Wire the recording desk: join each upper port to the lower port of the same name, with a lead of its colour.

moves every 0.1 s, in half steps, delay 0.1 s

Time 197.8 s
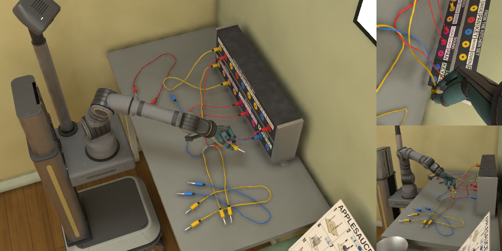C550 R534860524558569456555508583002t513530604i515551606m506537553e420820543

R443460657484452509500
R450466662482452507500
R454472664482452507500
R458474666484452506500t503513495m500501499
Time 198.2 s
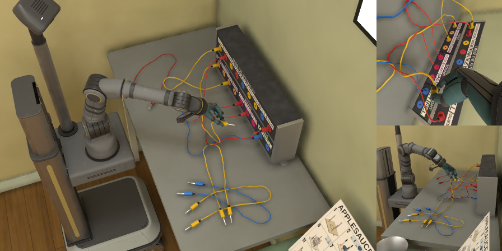C550 R525853547565568465532518593002t513530604i515551606m506537553e412815555

R462476665483452504500
R465478665484452503500
R471480665483452502500
R477486666482454500500
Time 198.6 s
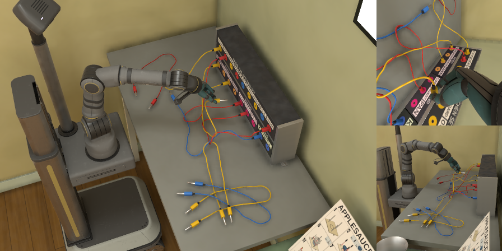C550 R520850573570567475508527596002t513529604i515551606m506538552e409814564

R487492662483454499500
R497500656485456497500
R511508636487460498500
R522516611489468496500
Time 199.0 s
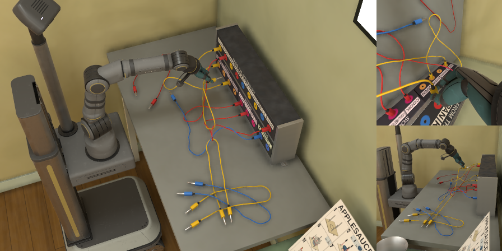C550 R517848598575565487485536592002t513529604i515550606m506538552e413815562

R528522579492476497500
R532526552495484497500
R526522530496490498500
R520516517499494498500
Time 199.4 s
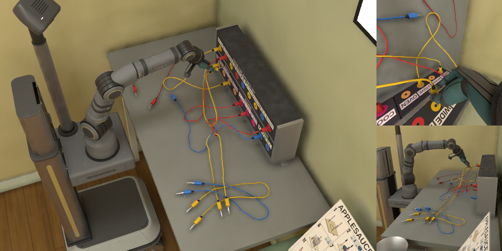C550 R521851613577563495472541587002t513529604i515550606m506538552e424818559

R515510508500496500500t504514496
hold
hold
hold
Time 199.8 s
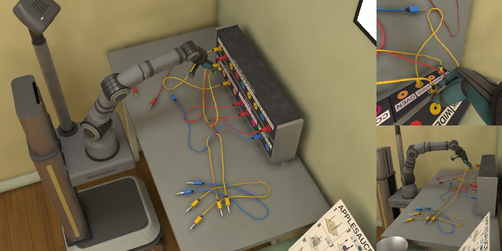C550 R523853615578563497469542585002t514529605i515550606m506538552e429820558

hold
R501500502
R504498502498504504500
R508498503497510508500
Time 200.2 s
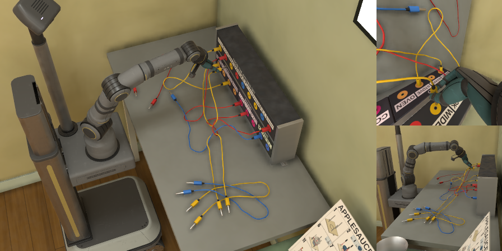C550 R524853615578563497469542585002t515529605i515550606m506538552e429820558

R512496505495514512500
R512498508493514514500
R514498507
R514500507497506505500
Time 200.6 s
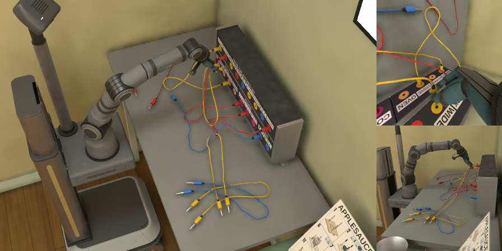C550 R525853616574567492471542586002t515529605i515550606m506538552e432822560

R515500505500504503500
R515500505
R515500505
R515500505
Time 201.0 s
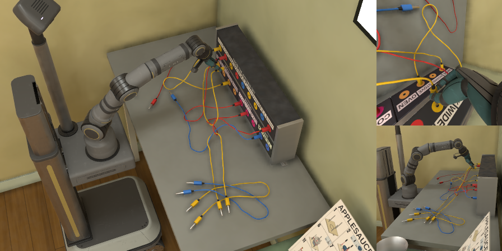C550 R527853616572568489473543586002t515529605i515550606m506538552e436824562

R515498505
R514498504
R511500504
hold
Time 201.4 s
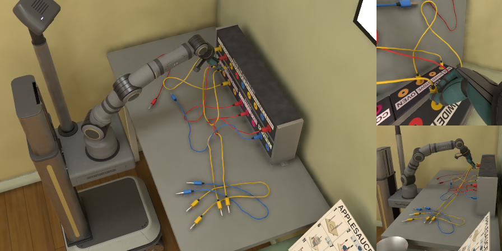C550 R529853617572569489473542586002t515529605i515550606m506538552e439826563

hold
Rt501514495
hold
hold
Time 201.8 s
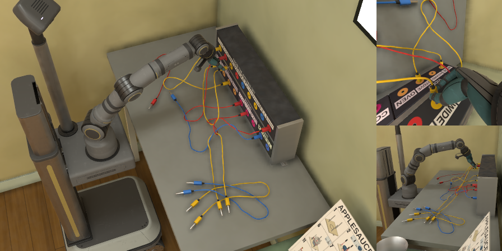C550 R530853618572569489473542586002t515529605i515550606m506538552e439826564

R506498500t500522491i502479491m500500501
R514498504t502528486i504472485
R522500507t502529486
R529500512i504472485
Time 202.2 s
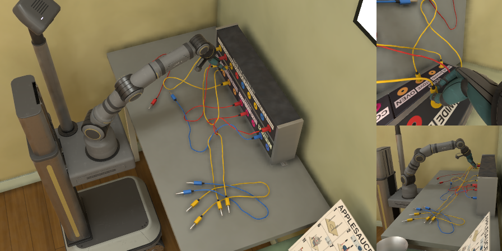C550 R531853618572569489473542586001t514530605i515550605m506538553e440827564

R532500512t503529486
R530500511
R529502509
R523502509
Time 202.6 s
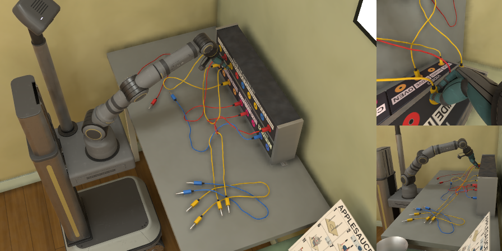C550 R534853619572569489473542586002t514529605i513549605m506538553e444830567

R521502506
R518502506
hold
hold
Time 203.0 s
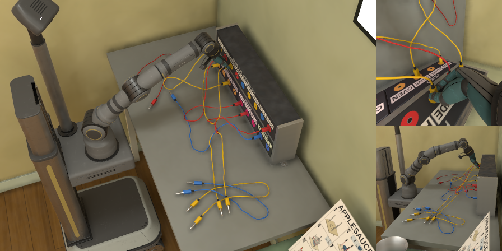C550 R535852620571569489472542586002t516529605i514548605m506538553e446832569

hold
R503502497
R492502494
R490504495
R493502495
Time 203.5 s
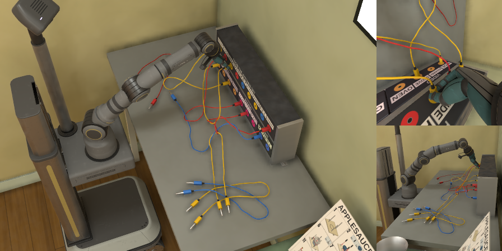C550 R535853619572569489473542586002t516529605i514549605m506538553e445831568

hold
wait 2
Rt503523490i504479490
Rt501508498i501492498
Rt500499500i500501500
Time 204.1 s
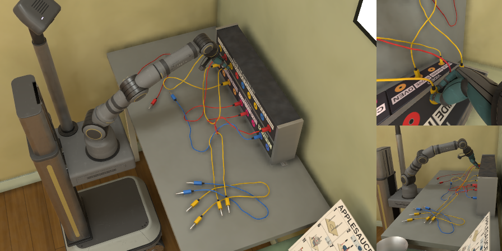C550 R534853619572568489473542587002t513529605i513549605m506538553e444830567

Rt500499500i500501500
Rt500499500i500502500
Rt501498500i500502500
Rt501494499i500505499m500500501
Rt501490499i500510500m500500502
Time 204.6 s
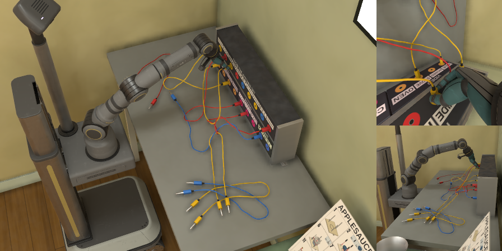C550 R534853619572569489473542586006t513526605i513552606m506538553e444830567

Rt500492499i500508500m500499503
Rt499496500m500498507
hold
Rm500500505
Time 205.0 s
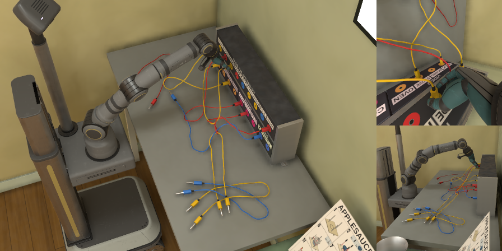C550 R534853619572569489473542586018t513518604i513560605m506537557e444830567

R500500500m500501503
Re495496510
Re487490519
Re482488528
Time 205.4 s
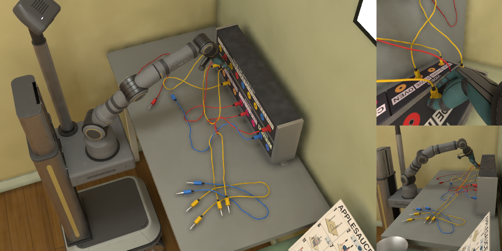C550 R534853619572569489473542587018t513518605i513561605m506537562e443830567

Re482486531
Re481488533
Re483490533
Re483492533
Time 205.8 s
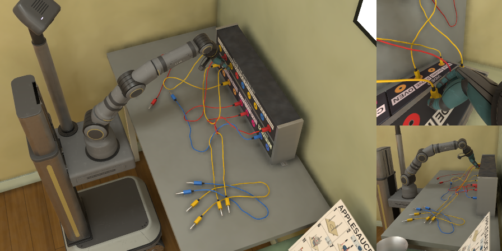C550 R534853619572569489473542586019t513518605i513561605m506537562e441828571

Re486496533
Re486496533
Re488498535
Re488500535
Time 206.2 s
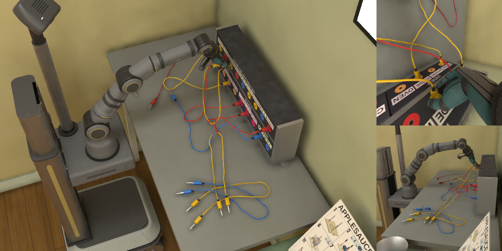C550 R534853619572569489473542586019t513518605i513561605m506537562e438827576

Re490502535
Re490504535
R496494495
R485486492e479492518
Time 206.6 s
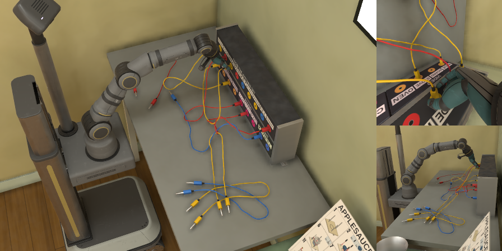C550 R534853619572569489473542587019t513518605i513561605m506537562e437827581

R464472486500508500500e457474503
R436458481506520500500
R412456486508536501500
R393472502516552500500
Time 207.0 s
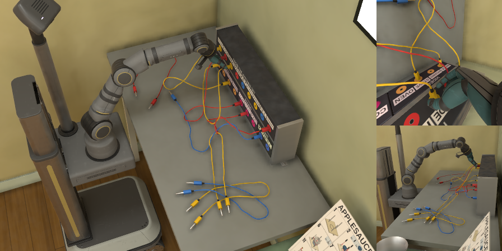C550 R530850618572569487475542587019t513518605i513561605m506537562e431824583

R389494519517562498500
R396514532517564498500
R406524539517560496500
R416528541515554495500
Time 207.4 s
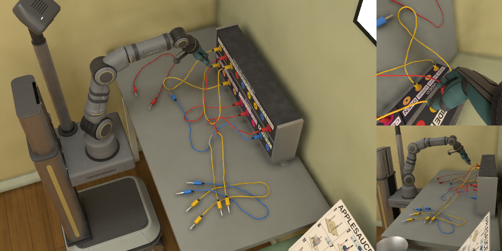C550 R513847619566570472502535594019t513518605i513561605m506537562e414816576

R422528538515550493500
R422528535513548494500
R421528534513548494500
R416530531510548494500
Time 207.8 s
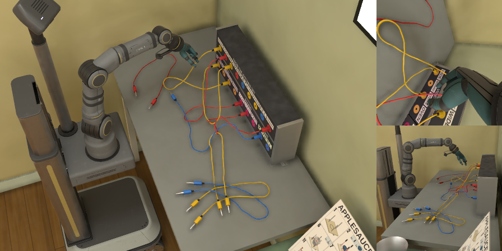C550 R500852624559570460529528592019t513518605i513561605m506537562e407814570

R411530529512548492500
R400534528511550491500
R388536526511552488500
R370542527511556488500
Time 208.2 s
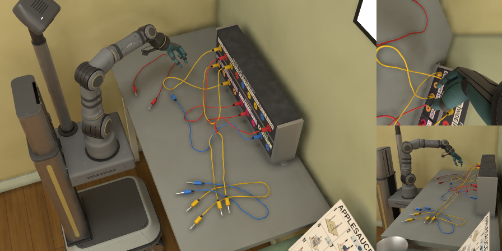C550 R487857629550571450552521583019t513518605i513561605m506537562e404813567

R358546525509558487500
R350548522509558487500
R345550520508558485500
R346552517507558486500
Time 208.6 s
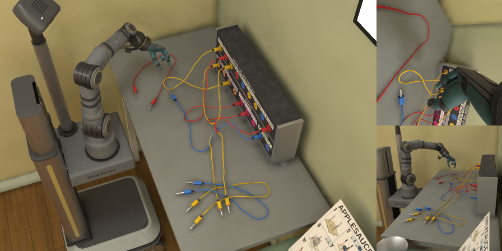C550 R466864633539570441575514565019t513518605i513561605m506537562e403814569

R354556515507556486500
R373556512505552488500
R397552510504544489500
R427546507501536492500
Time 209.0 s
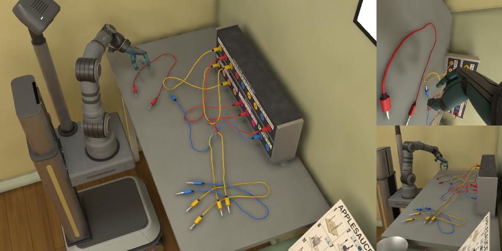C550 R443872635526570434591505541019t513518605i513561605m506537562e402815578

R453538504500528494500
R473530502500520497500
R487522500
R494514500500506500500
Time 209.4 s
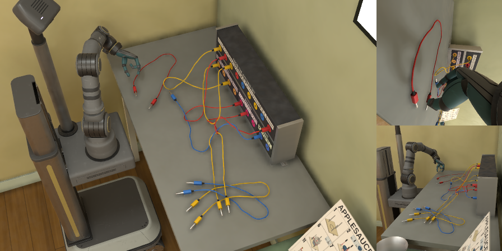C550 R432878636518569430597501525019t513518605i513561605m506537562e401817586

R499508498500504500500
hold
hold
hold
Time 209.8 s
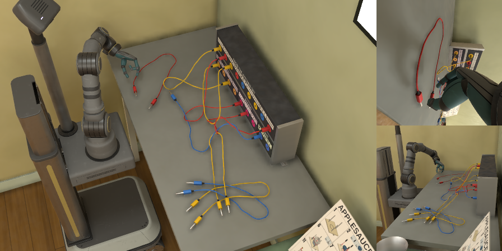C550 R431880636516569430597500522019t513518605i513561605m506537562e401818588

hold
hold
R503498497
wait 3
R505502490t500502500i500498500
R507508481t500504499i500497499
R512516465t500509499i500493499m500500498
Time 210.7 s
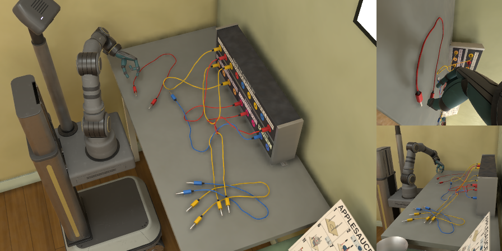C550 R432880636516569430598500522018t513518605i513561605m506537562e401818588

R513526454t500502500i500499500m499500500
R515536453t500505499i500495499m500500499
R512544458t500496501i500502501m500500501
R509546471500498500500
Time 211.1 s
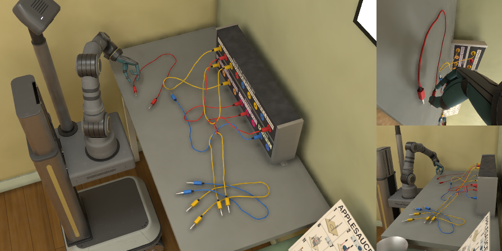C550 R433883630516569430598500522011t513523604i513556605m505537562e401816584

R505542485t500500501i500501501
R505534493t500505500i500495500
R503524497t500507500
R502514499t500506500i500495500
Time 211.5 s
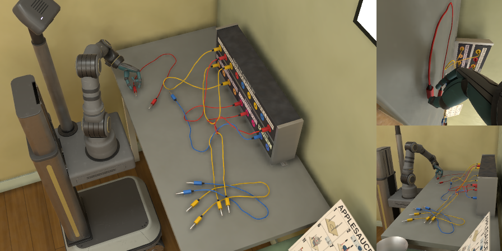C550 R434890627517569430597500523011t513523605i513556606m505537562e401816584

Rt500505500i500495500
Rt500506500i500495500
Rt500503499i500497499
Rt501507497i501492497m500500499
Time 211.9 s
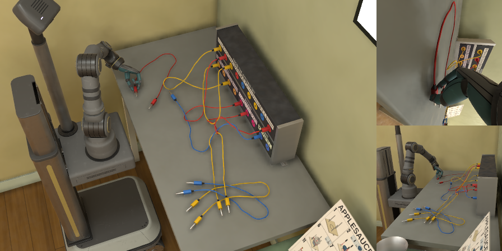C550 R434892627517569430597500523004t512528605i513552606m505537562e401816585

Rt502512495i502488495m500500497
Rt502514495i503486495
Ri502487495m500500497
R502498499m500500497
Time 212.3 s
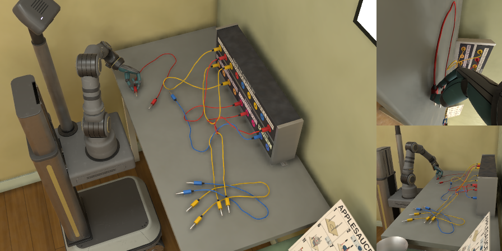C550 R434892627517569430597500523002t513529604i513550605m506537560e401816585

R502488499
R502474499m500500497
R502446499
R502424499
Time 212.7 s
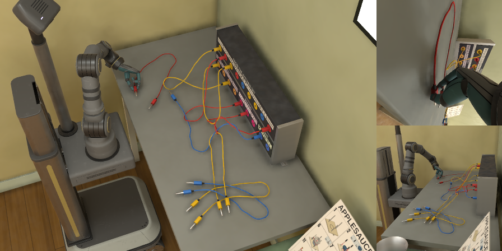C550 R434890627517569430597500523002t513529604i513550605m506537557e401816584

R502408499m500500498
R503410497
R502426499
R502446499m500501498
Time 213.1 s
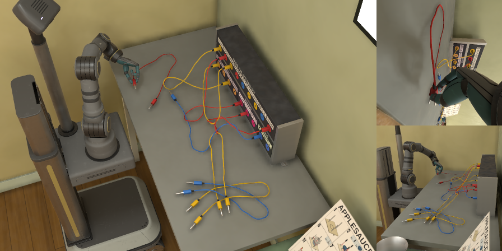C550 R434879627516569430597500523002t513529604i513550605m506537555e401815579

R502468499
hold
hold
hold
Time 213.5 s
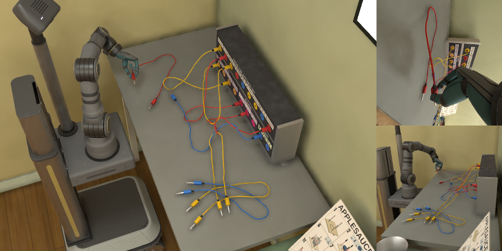C550 R434872627516569430597500523003t513529604i513550605m506538553e401814577

hold
hold
B500494500
B500483500
B500470500
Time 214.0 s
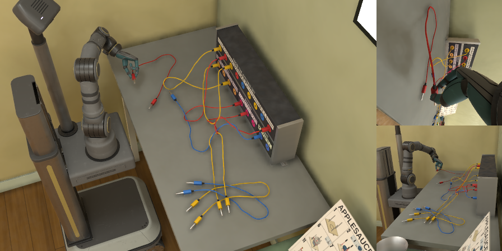C550 R434872626517569429597500523003t513529604i513550605m506538553e401814576

B500458500
R503500497 B500448500
B500439500
B500433500
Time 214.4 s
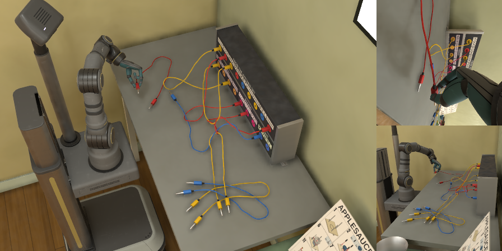C550 R440872610517569430597500523003t513529604i513550605m506538553e406814562

B500430500
B500429500
B500430500
B499433500
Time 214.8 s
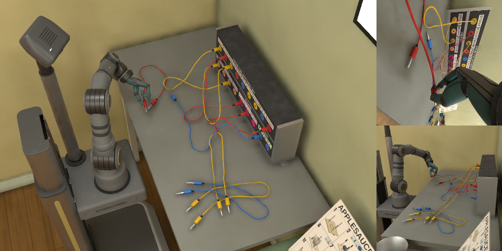C550 R450872584517569430597500523003t513529604i513550605m506538553e415814537

B499440500
B500449500
B500459500
B500471500
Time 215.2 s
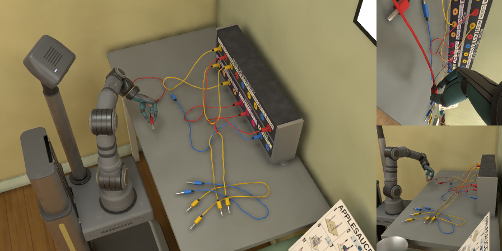C550 R458872562517569430597500523003t513529604i513550605m506538553e423814514

B500484500
hold
hold
hold
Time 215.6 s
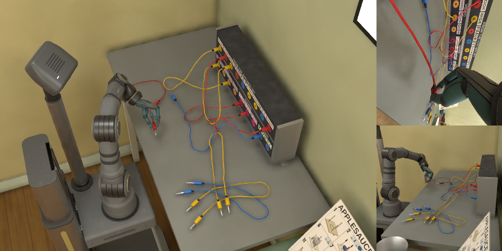C550 R460872556517569430597500523003t513529604i513550605m506538553e426814506

hold
hold
hold
hold
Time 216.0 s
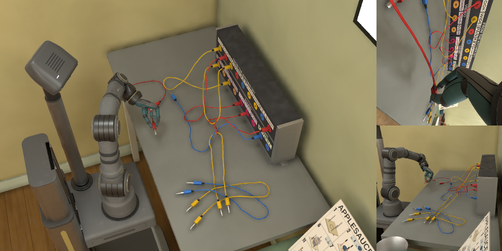C550 R460872557517569430597500523003t513529604i513550605m506538553e426814506

hold
hold
hold
R502496499500494503500
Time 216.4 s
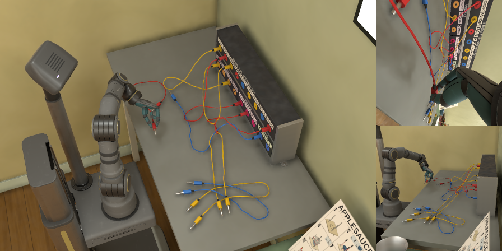C550 R460872557517569430597500523003t513529604i513550605m506538553e426814506

R504494499498484504500
R526492499497468508500
R552490500496450511500
R589490499495436515500
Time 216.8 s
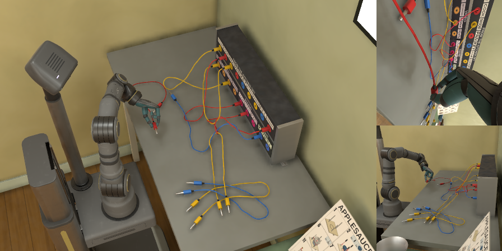C550 R461871557521569431595503532003t513529604i513550605m506538553e426814504

R616490497490426516500
R633490498487422516500
R641490498486422515500
R635490494486424512500
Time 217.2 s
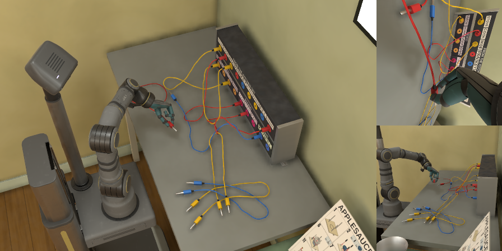C550 R478870557539569439576513564003t513529604i513550605m506538553e426813494

R624490493488428510500
R610490490488432508500
R596488489488438508500
R583488486488442505500
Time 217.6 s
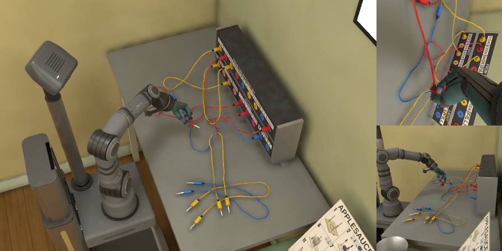C550 R497869557556568452547522586003t513529604i513550605m506538553e426814488

R573486487487446503500
R565488486489450502500
R559488486489452502500
R555488484490456501500
